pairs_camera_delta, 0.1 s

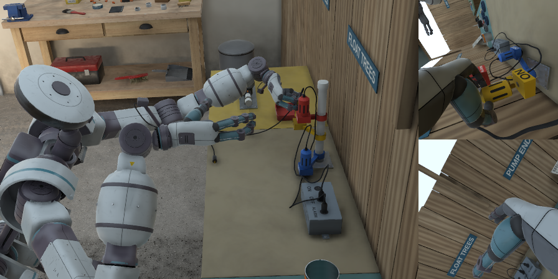R 48 -73 1309, 65 -46 60, 76 35 -55, 119, tips 21 -14 152, 30 130 154, 6 130 155. L 384 -148 2065, 93 36 -9, 28 -52 81, 20, tips 24 -30 133, 26 -85 135, 9 -56 78. Base. Camera 1211, -7 -85 -53

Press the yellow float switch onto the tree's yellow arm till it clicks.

R: position x=+0 y=+0 z=+0 | L: position x=+0 y=+5 z=+3 rotation rx=+0.0 ry=-0.1 rz=+0.1 grip=-15 thumb thumb_x=+1 thumb_y=-15 thumb_z=-5 index index_x=+2 index_y=+16 index_z=-6 middle middle_x=+0 middle_y=+0 middle_z=+0 | base forward=+0 left=+0 turn_left=+0.0
